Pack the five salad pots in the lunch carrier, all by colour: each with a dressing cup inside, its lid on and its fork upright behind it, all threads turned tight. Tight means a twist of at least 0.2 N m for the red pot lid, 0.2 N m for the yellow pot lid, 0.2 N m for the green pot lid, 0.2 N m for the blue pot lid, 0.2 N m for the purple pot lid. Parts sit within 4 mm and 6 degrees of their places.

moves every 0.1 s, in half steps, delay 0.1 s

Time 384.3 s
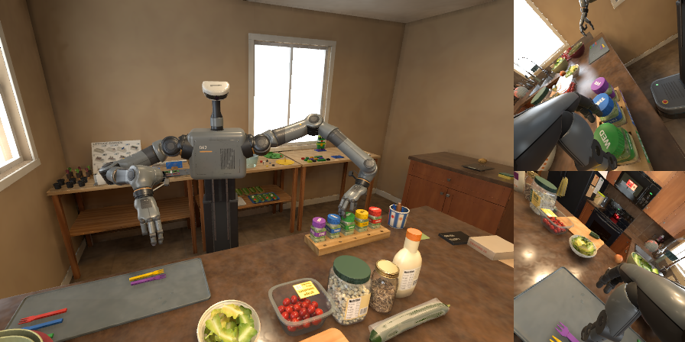C519 R412623442500600500546500411070t517503624i527590625m506590625r487540567e335593523 L613637517503600501576497565069t517496623i527410625m506410625r487460567e574541574

L500500500500468500500
L500500500500458500500
L500498500498434499500
L499502502498420499500e475482561
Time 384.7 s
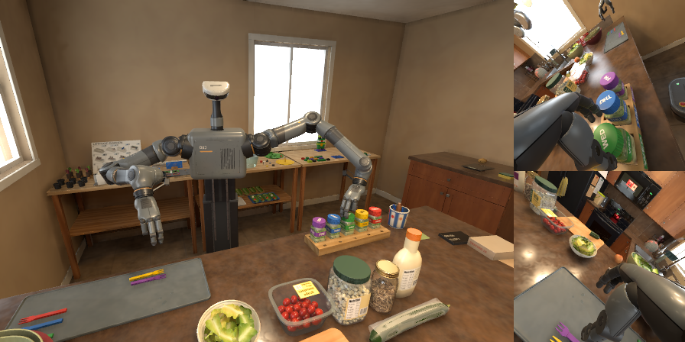C519 R412623442500600500547500411070t517503624i527590625m506590625r487540567e335593523 L613637517502600501559498581069t517496623i527410625m506410625r487460567e573539578

L497508501498428499500
L498516499497448501500e488498530
L501526498498474499500e498510514
L502526496e505514504
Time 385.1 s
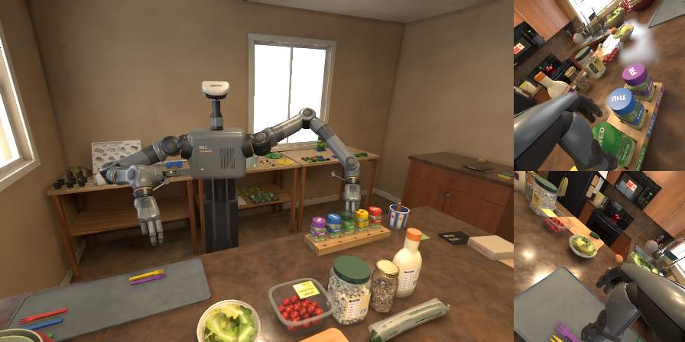C519 R412623442500600500547500411070t517503624i527590625m506590625r487540567e335594523 L612640518502600501510499599069t517496623i527410625m506410625r487460567e569537588

L503516499e504508500
L500504500500500500500
hold
hold
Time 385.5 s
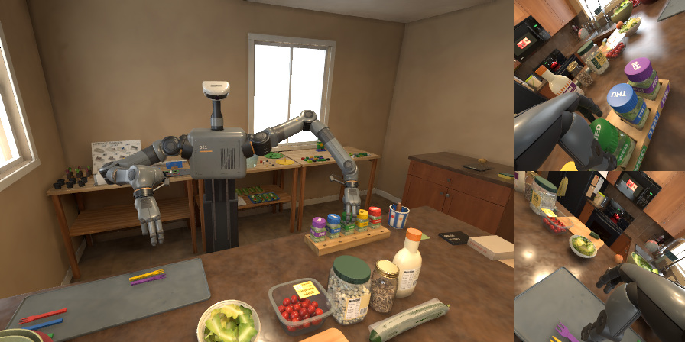C519 R412623442500600500547500411070t517503624i527590625m506590625r487540567e335593523 L613643517502600500509499600069t517496623i527410625m506410625r487460567e569538588

hold
L504498502501500503500t500498500i500501500m500502500
L508494501500500504500t500494500i500504500m500505500
hold
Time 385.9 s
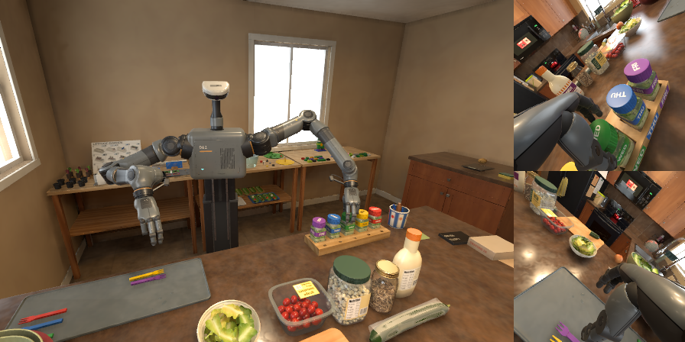C519 R412623442500600500546500411070t517503624i527590625m506590625r487540567e335593523 L613642517501600501509499600068t517495623i527411625m506411625r487460567e569538588

Lt500495500i500504500m500505500
Lt500495500i500504500m500505500
Li500505500m500505500
Lt500501500i500505500m500505500
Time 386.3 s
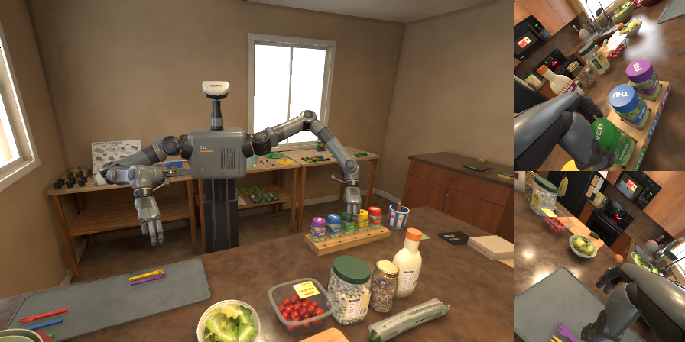C519 R412623442500600500547500411070t517503624i527590625m506590625r487540567e335593523 L613642517500600501509499600056t517489623i527416625m506417625r487460567e570538588

L500500500i500505500m500505500
Li500505500m500501500
Li500505500
Li500505500
L499500502500504500500t500494500i500502500m500504499
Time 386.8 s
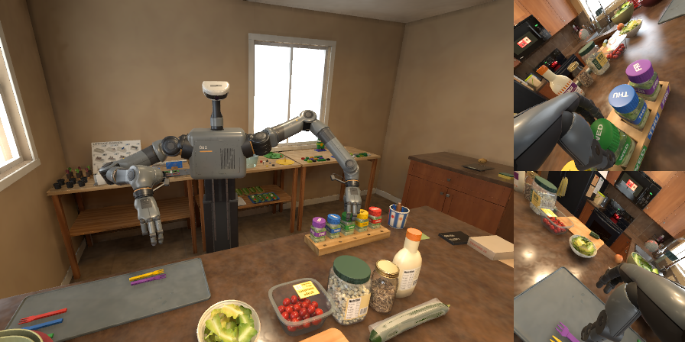C519 R412623442500600500546500411070t517503624i527590625m506590625r487540567e335593523 L613642517500600501509499600053t517491623i526422625m506420625r487460567e570538588

L501500503500522500500t500486499i500505499m500508498r500500498
L501500503500544500500t501478497i499509498m500511497r500500497
L502500501500566500500t501479497i499511498
L502500501500582500500t501478497i499512498m500512497r500500497
